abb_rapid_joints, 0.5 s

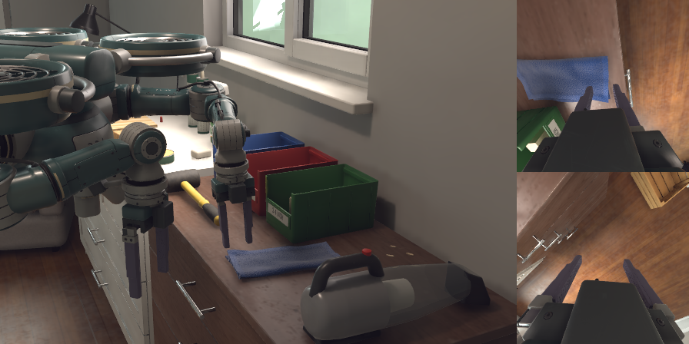R joints 84 45 -73 102 -91 103 -125, 349 -190 964, 0 0 -100, 0 -100 0, 80. L joints 92 25 -96 87 88 -86 10, 387 106 909, 6 5 -100, -78 -62 -8, 38. Torso joints 532. Camera 810 -965 1445, -32 89 -32, 94 34 1
T_ROB_R: MoveAbsJ [84.5,45.5,-73.3,101.6,-91.3,103.2,-124.6], vmax, fine, tool0;
T_ROB_R: g_MoveTo 80.0;
T_ROB_L: MoveAbsJ [91.7,24.9,-96.0,87.0,87.5,-85.9,10.5], vmax, fine, tool0;
T_ROB_L: g_MoveTo 38.0;
Set_torso [532.1];

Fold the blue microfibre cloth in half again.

T_ROB_L: MoveAbsJ [90.5,27.9,-95.7,90.5,85.9,-82.8,11.1], vmax, fine, tool0;
